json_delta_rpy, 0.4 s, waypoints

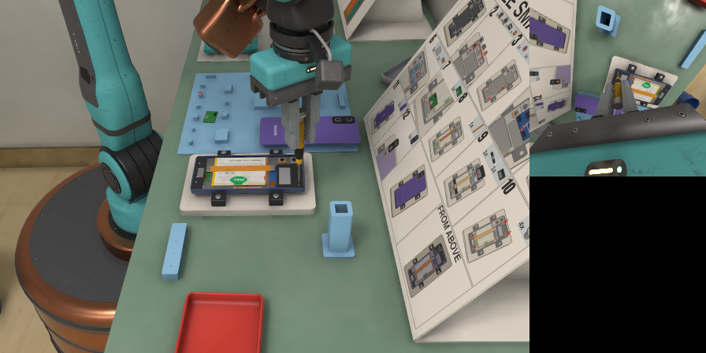R 517 -208 977, 0 0 -100, -63 -78 0, 15. Camera 679 -702 1364, -30 69 -66, 93 37 -3

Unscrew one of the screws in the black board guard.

{"arm": {"position": {"x": -0.8, "y": -0.2, "z": 3.4}, "rotation": {"roll": 0.0, "pitch": 0.1, "yaw": -34.1}, "grip": 0.00}}
